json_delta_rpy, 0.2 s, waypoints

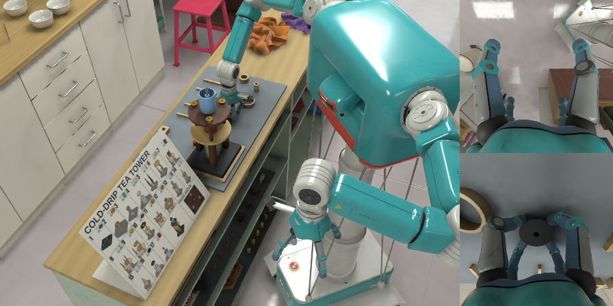R 291 -466 827, 0 0 -100, 100 1 0, 48, tips 0 -31 123, 31 0 123, 0 31 123, -31 0 123. L 405 398 1213, 0 0 -100, 0 -100 0, 126, tips 0 73 123, 73 0 123, 0 -73 123, -73 0 123. Base. Camera 710 884 2118, -20 -65 -73, -94 34 -5

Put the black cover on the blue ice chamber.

{"right": {"position": {"x": 0.5, "y": 0.5, "z": 5.8}, "rotation": {"roll": 0.0, "pitch": -0.1, "yaw": -0.5}, "grip": 0.26, "thumb": {"thumb_x": 0.0, "thumb_y": 16.8, "thumb_z": -7.0}, "index": {"index_x": -23.6, "index_y": 0.0, "index_z": -9.4}, "middle": {"middle_x": 0.0, "middle_y": -23.4, "middle_z": -8.6}, "ring": {"ring_x": 24.3, "ring_y": 0.0, "ring_z": -9.6}}, "left": {"position": {"x": 0.1, "y": 0.1, "z": -0.1}, "rotation": {"roll": -0.1, "pitch": -0.1, "yaw": -0.1}}, "base": {"forward": -0.1, "left": 0.0, "turn_left": 0.0}}
